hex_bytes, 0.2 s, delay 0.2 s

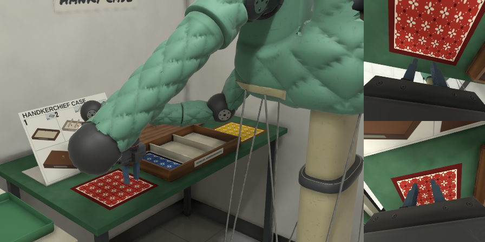R -340 653 1448, 0 100 0, 66 1 75, 33. L -185 653 1310, 0 100 0, 66 0 75, 35. Base. Camera 726, 0 32 95, 100 1 0

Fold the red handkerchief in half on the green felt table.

80680E9127F480480DB387FE81190F800800800AEB800800800
